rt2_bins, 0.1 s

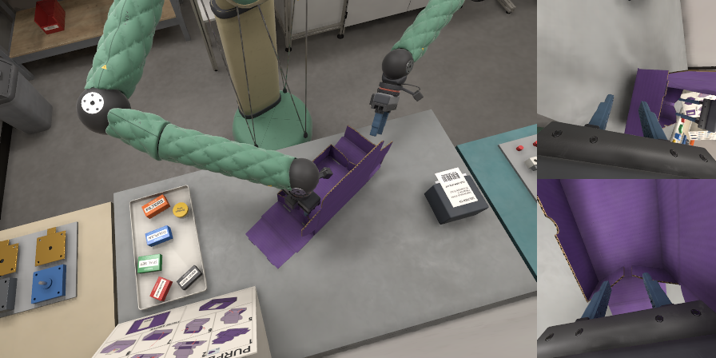R 777 -330 929, 0 -1 -100, 98 20 0, 55. L 711 23 940, 45 -54 -72, 14 -75 65, 45. Base. Camera 1020 -512 1802, -38 16 -91, 53 84 -8

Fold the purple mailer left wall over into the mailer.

0 128 128 128 128 128 128 126 129 121 123 121 127 128 152 128 128 128
